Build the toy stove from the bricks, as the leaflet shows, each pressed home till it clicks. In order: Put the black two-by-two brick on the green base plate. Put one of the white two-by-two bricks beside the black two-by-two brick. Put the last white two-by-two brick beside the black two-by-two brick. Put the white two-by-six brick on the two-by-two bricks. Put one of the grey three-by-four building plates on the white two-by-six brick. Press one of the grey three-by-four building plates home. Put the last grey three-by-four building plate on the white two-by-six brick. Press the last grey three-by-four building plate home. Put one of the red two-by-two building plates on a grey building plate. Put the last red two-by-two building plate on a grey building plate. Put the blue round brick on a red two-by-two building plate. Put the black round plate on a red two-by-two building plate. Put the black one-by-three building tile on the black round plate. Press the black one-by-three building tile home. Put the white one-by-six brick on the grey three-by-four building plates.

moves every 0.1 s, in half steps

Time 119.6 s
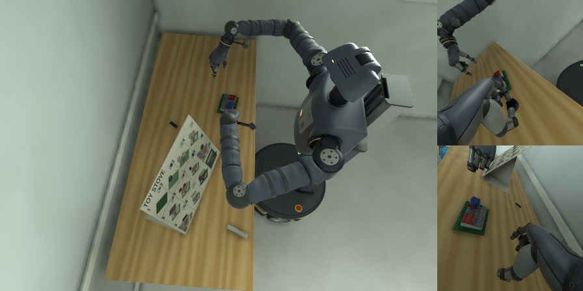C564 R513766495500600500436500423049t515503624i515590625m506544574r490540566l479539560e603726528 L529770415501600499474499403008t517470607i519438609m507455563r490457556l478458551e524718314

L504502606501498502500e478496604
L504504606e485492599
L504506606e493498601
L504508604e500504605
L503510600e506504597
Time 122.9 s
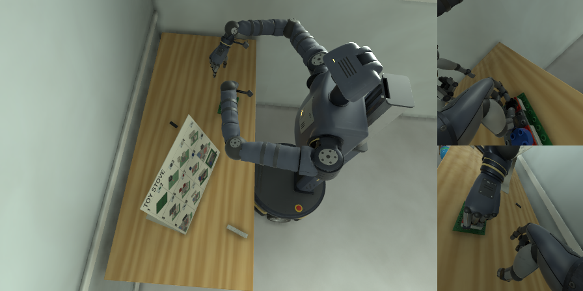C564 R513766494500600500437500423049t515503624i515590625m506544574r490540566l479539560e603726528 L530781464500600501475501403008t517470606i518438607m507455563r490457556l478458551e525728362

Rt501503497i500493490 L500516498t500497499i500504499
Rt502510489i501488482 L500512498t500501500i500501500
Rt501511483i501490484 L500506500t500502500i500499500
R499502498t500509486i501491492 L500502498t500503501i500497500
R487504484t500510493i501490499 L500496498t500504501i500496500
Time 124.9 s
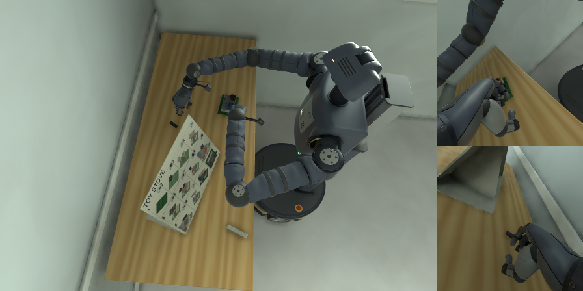C564 R466778436501600500437500422011t517529606i518565608m506543574r490540566l479539560e553736489 L536765413499600500475500403014t518474606i518434607m507457574r490459566l478461560e524719313

R444524430 L507510432e525496434
R450528438 L507508448e521494450
R460532453 L503504472e511492472
R473532468
R487522486
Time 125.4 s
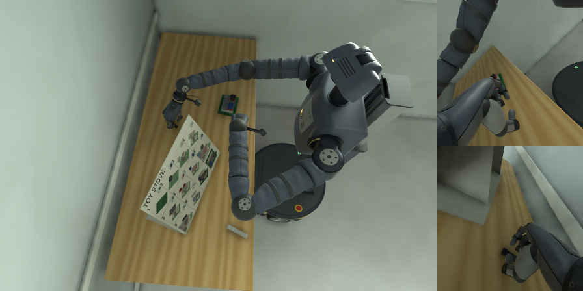C564 R456785423500600500437500422011t517529606i518565608m506543574r490540566l479539560e544735468 L537766404500600500475500403014t518474606i518434607m507457574r490459566l478461560e529719302

hold
hold
hold
R498516501
R497528503
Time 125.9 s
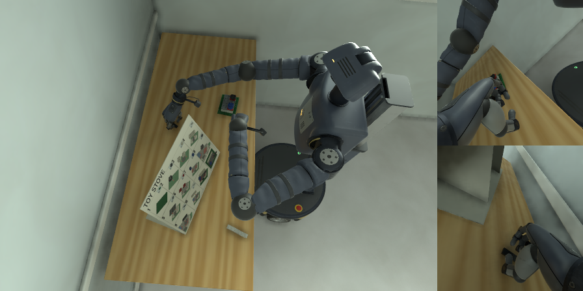C564 R455788423500600500437500422011t517529606i518565608m506543574r490540566l479539560e544735466 L537766404500600500475500403014t518474606i518434607m507457574r490459566l478461560e529719302

R500532502
R500526500
R498516500
hold
R500502500
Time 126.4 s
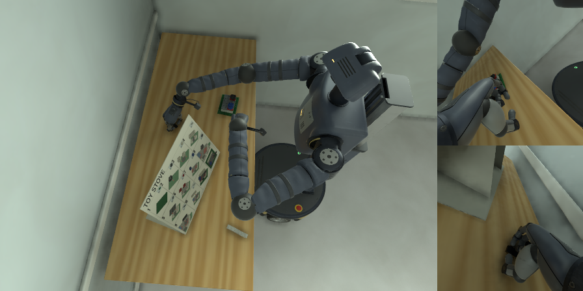C564 R455792423500600500437500422011t517529606i518565608m506543574r490540566l479539560e544737464 L537766404500600500475500403014t518474606i518434607m507457574r490459566l478461560e529719302

hold
hold
Rt500504500i500496500
Rt500505500i500495500
hold
Ri500495500
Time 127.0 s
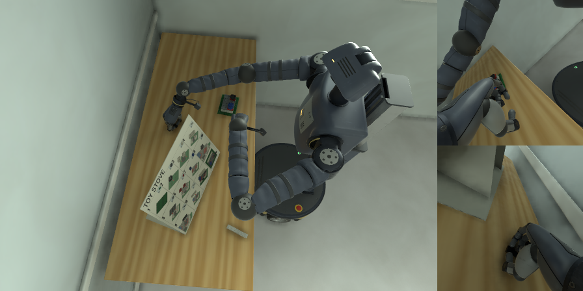C564 R455792423500600500437500422004t517533606i518560608m506543574r490540566l479539560e544737464 L537766404500600500475500403014t518474606i518434607m507457574r490459566l478461560e529719302

Ri500495500
Rt500498499i500499499
Rt501502498i501498498m500500498r500500498l500500498
Rm500500497r500500497
Rt501504499i501496499m500500497r500500497l500500497
R500498500t500504499i500495498m500500497r500500497
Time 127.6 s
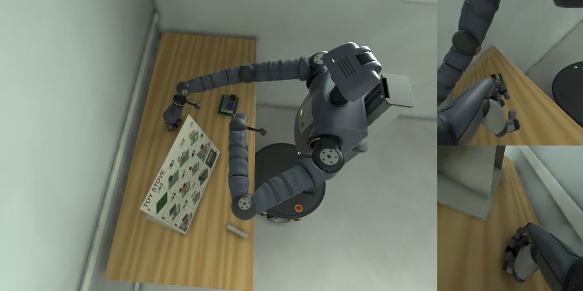C564 R455792423500600500437500422004t518533606i519560608m506543572r490540563l479539557e544737464 L537766404500600500475500403014t518474606i518434607m507457574r490459566l478461560e529719302

R500492500i500494498m500500497r500500497l501500498
R500480500500506500500t500506498i501493497m500500497r500500497l501501498
R501466502500512500500t500507497m500500497l500501498
R511454507500520500500t501508496i502492496m500500497r500501498l500501498e511486552 L502502500
R525446515500526500500e519486573
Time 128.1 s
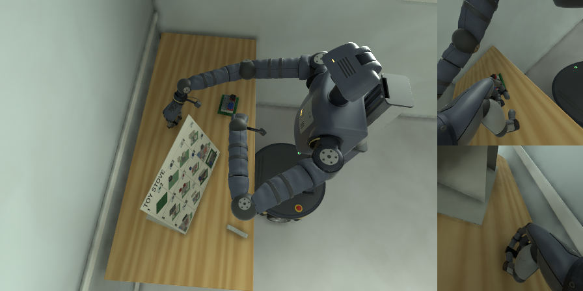C564 R456784424500600500431500428004t517533607i519559608m507544567r490540560l479540554e545735471 L537766404500600500475500403014t518474606i518434607m507457574r490459566l478461560e529719302

R549448527500530500500t501509496m500500497r500501498l500501498e532490593
R571458539500530500500
R581470545498530500500
R585478548499530498500m500501499r500501498l500501499
R587486549499530498500
